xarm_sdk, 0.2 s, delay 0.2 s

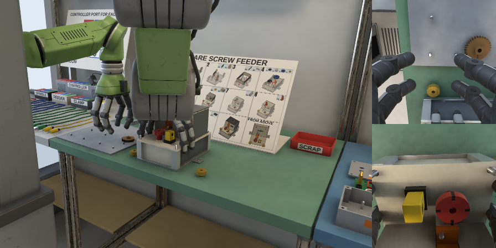R 360 -4 57, 1 0 -100, 1 100 0, 124, tips 18 -71 147, 18 69 147, -18 69 147, -18 -70 147. L 337 161 75, 0 0 -100, 100 -1 0, 44, tips 18 30 147, 18 -30 146, -18 -30 147, -18 30 147. Base. Camera -265 -447 335, 82 50 -29, 53 -85 3
right.set_servo_cartesian([359.8, -4.4, 56.9, -180.0, 0.4, 179.4])
right.set_gripper_position(837)
right.move_thumb(18.3, -71.0, 146.7)
right.move_index(18.4, 69.2, 146.5)
right.move_middle(-18.4, 69.4, 146.7)
right.move_ring(-18.4, -69.9, 146.7)
left.set_servo_cartesian([337.2, 160.7, 75.0, 180.0, 0.0, 89.5])
left.set_gripper_position(296)
left.move_thumb(18.4, 30.1, 146.5)
left.move_index(18.4, -29.8, 146.5)
left.move_middle(-18.4, -30.1, 146.5)
left.move_ring(-18.4, 30.1, 146.7)
base.move(0.0, 0.0, 0.0)

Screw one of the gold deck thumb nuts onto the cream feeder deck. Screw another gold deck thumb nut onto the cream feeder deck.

right.set_servo_cartesian([359.2, -4.3, 65.8, -180.4, 0.1, 179.4])
right.set_gripper_position(850)
right.move_thumb(18.3, -73.9, 146.3)
right.move_index(18.4, 72.6, 146.3)
right.move_middle(-18.4, 72.8, 146.5)
right.move_ring(-18.4, -73.4, 146.4)
left.set_servo_cartesian([337.5, 160.7, 75.1, 180.0, 0.0, 89.5])
left.set_gripper_position(299)
left.move_index(18.4, -30.3, 146.5)
left.move_middle(-18.4, -30.5, 146.5)
left.move_ring(-18.4, 30.6, 146.7)
base.move(0.1, 0.1, 0.0)
